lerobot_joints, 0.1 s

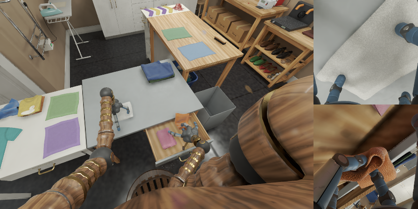R joints 74 -33 -12 106 48 -58 -86, 437 -373 781, 78 0 -63, 63 0 78, 6, tips 0 -10 178, 116 0 177, -1 15 179, -116 0 177. L joints -19 26 11 67 -4 -92 -86, 713 102 822, 0 0 -100, 9 100 0, 150, tips 0 85 179, 144 0 160, 0 -85 179, -144 0 160. Torso joints 534. Base. Head -20 56. Camera 100 -24 1766, 52 -19 -83, -34 -94 0
{"right_j1.pos": 74.1, "right_j2.pos": -33.1, "right_j3.pos": -12.0, "right_j4.pos": 105.9, "right_j5.pos": 47.6, "right_j6.pos": -58.1, "right_j7.pos": -85.9, "right_grip.pos": 3, "right_thumb_x.pos": 0.0, "right_thumb_y.pos": -10.2, "right_thumb_z.pos": 178.4, "right_index_x.pos": 115.7, "right_index_y.pos": 0.2, "right_index_z.pos": 177.2, "right_middle_x.pos": -1.0, "right_middle_y.pos": 15.0, "right_middle_z.pos": 179.5, "right_ring_x.pos": -115.7, "right_ring_y.pos": 0.0, "right_ring_z.pos": 176.8, "left_j1.pos": -19.1, "left_j2.pos": 25.8, "left_j3.pos": 10.7, "left_j4.pos": 67.5, "left_j5.pos": -4.5, "left_j6.pos": -92.5, "left_j7.pos": -85.7, "left_grip.pos": 77, "left_thumb_x.pos": 0.0, "left_thumb_y.pos": 85.1, "left_thumb_z.pos": 178.9, "left_index_x.pos": 143.5, "left_index_y.pos": 0.1, "left_index_z.pos": 159.8, "left_middle_x.pos": -0.1, "left_middle_y.pos": -84.9, "left_middle_z.pos": 178.6, "left_ring_x.pos": -143.7, "left_ring_y.pos": 0.1, "left_ring_z.pos": 159.7, "t1.pos": 533.8, "forward.pos": 0.0, "left.pos": 0.0, "turn_left.pos": 0.0, "pan.pos": -19.9, "tilt.pos": 56.0}

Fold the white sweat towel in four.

{"right_j1.pos": 74.2, "right_j2.pos": -33.2, "right_j3.pos": -13.4, "right_j4.pos": 107.3, "right_j5.pos": 39.6, "right_j6.pos": -58.7, "right_j7.pos": -80.7, "right_grip.pos": 0, "right_thumb_x.pos": 0.0, "right_thumb_y.pos": 20.9, "right_thumb_z.pos": 154.6, "right_index_x.pos": 115.3, "right_index_y.pos": 0.2, "right_index_z.pos": 177.3, "right_middle_x.pos": 0.1, "right_middle_y.pos": -31.5, "right_middle_z.pos": 140.6, "right_ring_x.pos": -115.5, "right_ring_y.pos": 0.1, "right_ring_z.pos": 176.9, "left_j1.pos": -19.1, "left_j2.pos": 25.8, "left_j3.pos": 10.7, "left_j4.pos": 66.9, "left_j5.pos": -4.6, "left_j6.pos": -92.1, "left_j7.pos": -85.4, "left_grip.pos": 76, "left_thumb_x.pos": 0.0, "left_thumb_y.pos": 82.9, "left_thumb_z.pos": 179.7, "left_index_x.pos": 146.2, "left_index_y.pos": 0.1, "left_index_z.pos": 157.3, "left_middle_x.pos": -1.9, "left_middle_y.pos": -85.7, "left_middle_z.pos": 179.2, "left_ring_x.pos": -146.3, "left_ring_y.pos": 0.1, "left_ring_z.pos": 157.1, "t1.pos": 533.5, "forward.pos": 0.0, "left.pos": 0.0, "turn_left.pos": 0.0, "pan.pos": -19.8, "tilt.pos": 56.0}
